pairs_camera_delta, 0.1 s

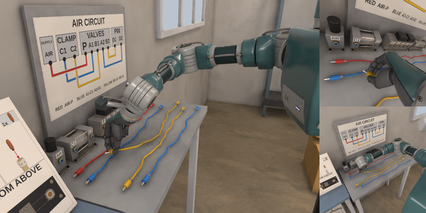R -143 131 767, -12 97 21, -56 -24 79, 8, tips 15 36 124, 24 59 125, 6 59 125, -10 41 57, -22 42 51. Base. Camera 454, 0 -93 -37

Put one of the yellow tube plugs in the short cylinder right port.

position x=-6 y=-4 z=+9 rotation rx=-1.1 ry=+9.0 rz=+3.0 grip=-8 thumb thumb_x=+3 thumb_y=+22 thumb_z=-9 index index_x=-2 index_y=-10 index_z=-4 middle middle_x=+0 middle_y=-9 middle_z=-4 ring ring_x=+0 ring_y=+2 ring_z=-1 little little_x=+1 little_y=-1 little_z=+1 | base forward=+0 left=+0 turn_left=+0.0
